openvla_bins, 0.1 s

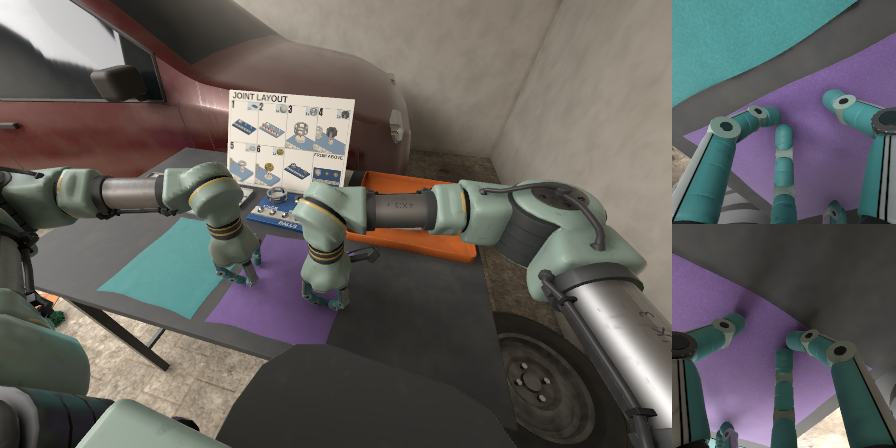R -16 158 524, 0 74 67, -26 65 -72, 32, tips 0 -49 147, 10 6 147, -10 6 147. L -204 121 565, -1 74 67, 26 -65 72, 32, tips 0 49 147, 11 -6 147, -10 -5 146. Base. Head 18 42. Camera 484, 0 -74 -67

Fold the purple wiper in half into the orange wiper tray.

128 128 128 128 128 128 58 128 128 128 128 128 128 128 128 128 128 128 128 128 128 128 43 128 127 128 128 128 128 128 128 128 128 128 128 128 128
